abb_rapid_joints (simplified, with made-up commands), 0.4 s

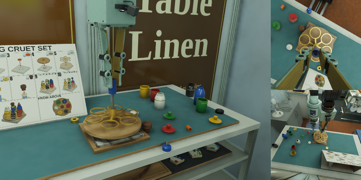R joints -16 33 100 0 47 -4, 771 211 203, 0 0 -100, -34 94 0, 25. Torso joints 161. Camera 174 451 381, 83 -45 -32, -47 -88 3
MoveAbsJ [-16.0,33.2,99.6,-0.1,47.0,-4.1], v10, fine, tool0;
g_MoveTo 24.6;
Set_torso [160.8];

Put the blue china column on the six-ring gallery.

MoveAbsJ [-15.9,35.3,101.2,0.0,43.3,-4.2], v100, fine, tool0;
g_MoveTo 21.0;
